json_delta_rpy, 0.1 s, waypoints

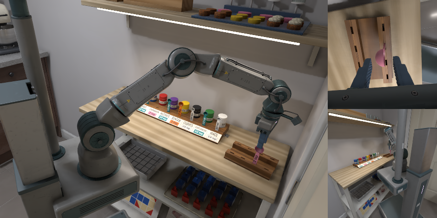R 623 -297 980, 0 -1 -100, -95 -31 0, 36. Base. Camera -135 -684 1544, 50 71 -50, 84 -55 6

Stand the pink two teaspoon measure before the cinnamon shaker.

{"arm": {"position": {"x": 0.1, "y": 0.6, "z": -24.4}, "rotation": {"roll": -0.1, "pitch": 0.0, "yaw": 0.0}}, "base": {"forward": 0.5, "left": 0.0, "turn_left": 0.1}}
